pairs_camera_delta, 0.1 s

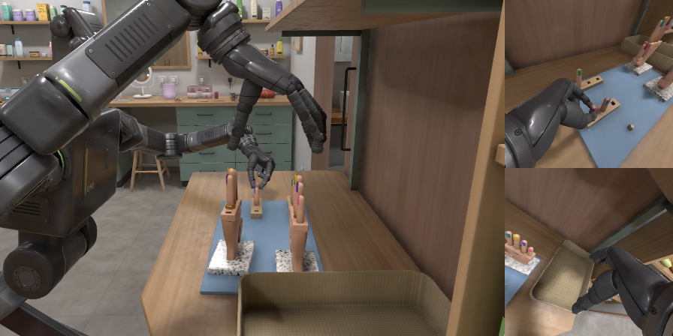R 31 -37 555, 1 96 29, 100 0 -5, 96, tips 15 -12 123, 21 106 124, 4 106 125, -13 107 122, -28 104 102. L 15 51 1178, -19 90 -38, -95 -8 30, 2, tips 15 -35 124, 16 -59 126, 7 -45 63, -10 -43 56, -22 -41 51. Camera 475, -1 -95 -30

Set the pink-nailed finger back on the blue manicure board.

R: position x=+0 y=+0 z=+0 | L: position x=+0 y=+0 z=+0 grip=+2 thumb thumb_x=+0 thumb_y=+2 thumb_z=+0 index index_x=+0 index_y=-1 index_z=+0 middle middle_x=+0 middle_y=+0 middle_z=+1 ring ring_x=+0 ring_y=+0 ring_z=+0 little little_x=+0 little_y=+0 little_z=+0
